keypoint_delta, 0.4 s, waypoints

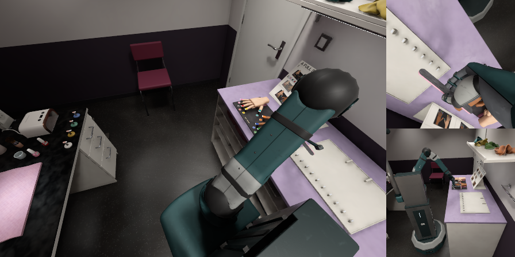R 567 646 430, 86 35 38, -39 92 5, 12, tips 15 32 124, 22 59 125, 4 60 125. Base. Head -29 52. Camera 781, 0 78 62, 100 0 0

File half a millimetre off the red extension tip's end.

R500500499495511502504489501t503525490i499485494m500491496 B512500503 E499500
